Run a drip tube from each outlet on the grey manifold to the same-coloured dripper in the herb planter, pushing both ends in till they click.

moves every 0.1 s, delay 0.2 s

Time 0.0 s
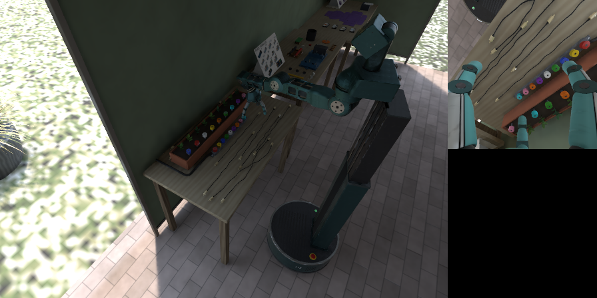C547 R541762584500600500404500529148t500416653i573542653m427542653e569684545

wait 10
B504500498
B514500492
B528500484
B542499477
R495503503 B552499471
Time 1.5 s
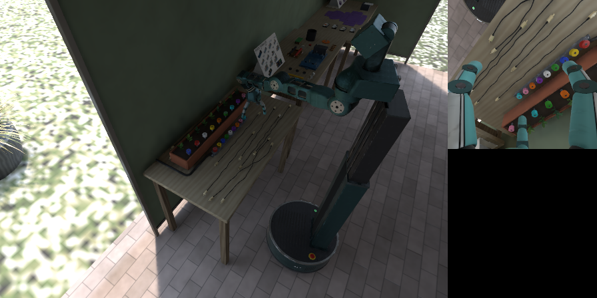C547 R540761585499600500404499530148t500416653i573542653m427542653e567684546

B559498467
B563498466
B563498466
B559498469
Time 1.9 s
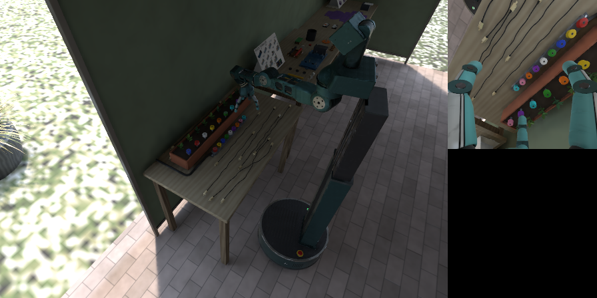C547 R529762600500600500407500537148t500416653i573542653m427542653e553684559

B551499472
B541499478
B529499485
R502498498 B515500492
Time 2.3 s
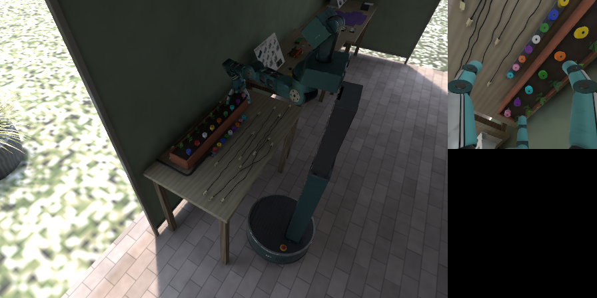C547 R517762620500600500411500546148t500416653i573542653m427542653e538684576

B508500493
B512500482
R503499499 B525499464
B538498448
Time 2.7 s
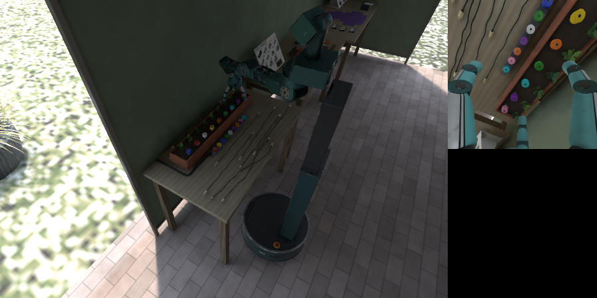C547 R514762626500600500413500548148t500416653i573542653m427542653e533685581

R495505506 B547497437
B551497432
B551497431
R504498499 B548497435
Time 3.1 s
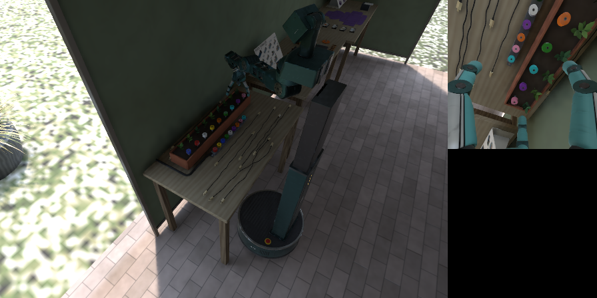C547 R521761643500600501420499560148t500416653i573542653m427542653e533684597

B542497443
R503498498 B533498456
B521499473
R498500498
